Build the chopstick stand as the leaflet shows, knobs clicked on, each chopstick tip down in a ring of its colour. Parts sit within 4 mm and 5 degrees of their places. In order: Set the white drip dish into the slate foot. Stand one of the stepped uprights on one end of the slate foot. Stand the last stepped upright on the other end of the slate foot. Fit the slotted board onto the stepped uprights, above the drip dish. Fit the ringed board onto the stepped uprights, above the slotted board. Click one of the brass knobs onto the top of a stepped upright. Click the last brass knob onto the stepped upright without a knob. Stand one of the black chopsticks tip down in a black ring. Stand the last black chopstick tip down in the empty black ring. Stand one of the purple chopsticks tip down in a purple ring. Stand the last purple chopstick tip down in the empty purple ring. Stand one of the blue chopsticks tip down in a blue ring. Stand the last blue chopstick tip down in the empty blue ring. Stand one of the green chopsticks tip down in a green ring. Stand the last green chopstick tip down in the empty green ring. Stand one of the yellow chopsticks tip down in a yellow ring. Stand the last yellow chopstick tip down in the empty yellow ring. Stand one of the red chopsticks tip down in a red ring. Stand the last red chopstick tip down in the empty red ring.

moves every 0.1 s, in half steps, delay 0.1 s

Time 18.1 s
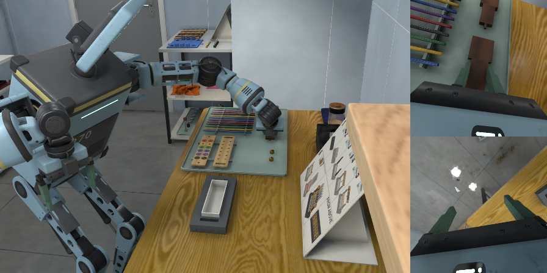C527 R408647465500600500571500570110e339612439 L563699651514570570598500481037e498626653

L488448476494500502500
L477440452487500503500e497460512
L467450427478500505500
L458466408474500506500
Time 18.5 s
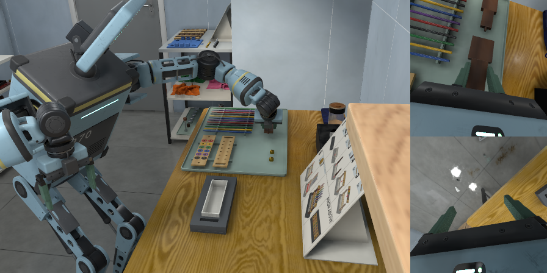C527 R409647465500600500571500570110e339612439 L561690646514574566598499480037e497620656

L452474398469500507500
L451476393469500507500
L451478393468500508500e503484490
L452480392468500508500
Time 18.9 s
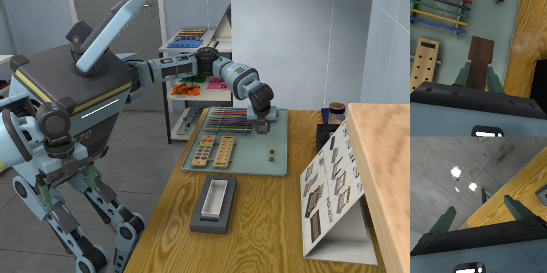C527 R408647465500600500571500570110e339612439 L550683622510588546598499481037e497617656

L451480391468500508500
L449484392469500507500
L451484391469500507500e505496481
L451484391468500508500e505494478
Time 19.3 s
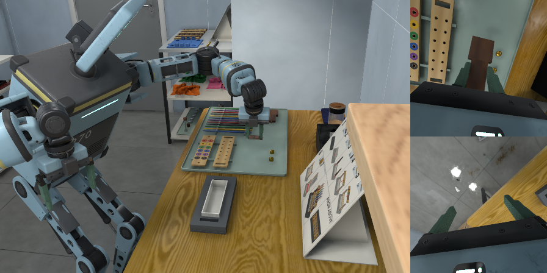C527 R408647465500600500571500570110e339612439 L539679599506597524598499481037e498615653

L452484392468500508500e505500478
L451486391467500506500e505504478
L451488391467498506500e508508471
L451486391468500508500e506504469
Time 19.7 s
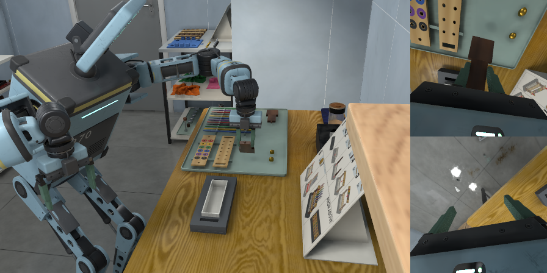C527 R409647465500600500571500570110e339612439 L529676575501600501598499481037e499615648

L451486391469500507500
L452482392468500505500
L449484392467500506500
L452484392467500506500e504512466
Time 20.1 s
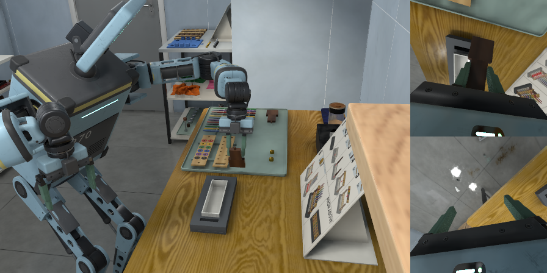C527 R408647465500600500571500570110e339612439 L518672552496597477598500481037e501616640

L451484391467500506500e503508459
L452482392468500505500
L452482392468500505500
L455484393467500506500
